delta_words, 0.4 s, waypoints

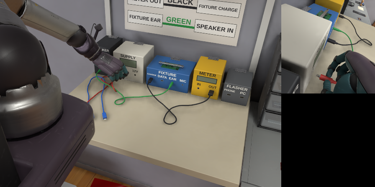R -84 552 942, 14 94 31, 91 0 -41, 0, tips 19 35 107, 20 56 108, 7 45 63, -11 43 55, -22 42 51. Base. Camera 579, 1 55 83, 100 -1 0

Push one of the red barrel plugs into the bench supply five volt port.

R right 3 away 8 tipnear 1 cw 1t501507497i501493496m500500500r500500500l500500500 B500500500
